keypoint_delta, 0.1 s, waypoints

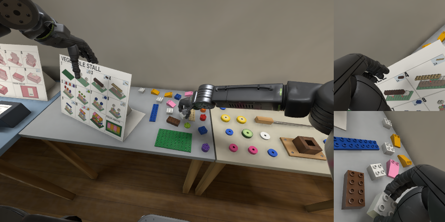R 84 465 428, 1 100 1, -43 0 90, 26, tips 13 19 105, 19 57 105, 6 57 105, -8 35 48, -18 35 44. L -261 209 398, 0 100 0, -15 0 -99, 81, tips 13 10 103, 18 -89 104, 3 -90 105, -11 -90 102, -24 -88 86. Base. Head 9 46. Camera 526, 0 72 69, 100 0 0

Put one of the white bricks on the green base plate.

R501500430507500528489500472t502522493i499487496m499488495r500500500l501499501 L500500500500500500499500500
